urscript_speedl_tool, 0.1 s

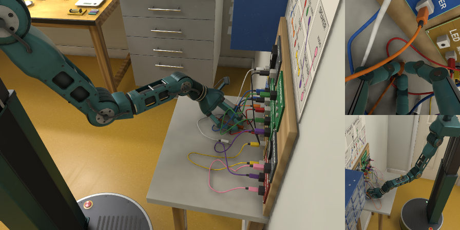R 173 726 700, 73 52 -44, -23 -42 -88, 11, tips 0 -13 153, 11 6 153, -14 8 153. Camera 746, -4 69 72, 100 6 0

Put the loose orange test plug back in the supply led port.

speedl(in_tool([0.000, 0.000, 0.000, 0.00, 0.00, 0.00]), a=5)
rq_move(255)
set_thumb([0.000, 0.020, -0.004])
set_index([-0.020, -0.013, -0.009])
set_middle([0.020, -0.015, -0.009])
